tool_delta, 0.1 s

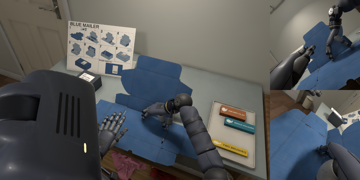R 103 785 588, -1 100 1, -88 -2 48, 96, tips 15 -12 123, 21 105 124, 4 106 125, -13 106 122, -27 101 104. L -70 745 478, 28 73 62, -30 68 -67, 30, tips 56 -104 75, 27 -143 97, 4 -154 102, -18 -145 97, -40 -123 85. Base. Camera 1601, 1 69 72, 100 -1 0

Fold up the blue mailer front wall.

R500499513500500500500i500500500m500500500r500500500l499503498 L500500500500500500501t500500500i500501501m500500500r500500501l500500500 B500500500
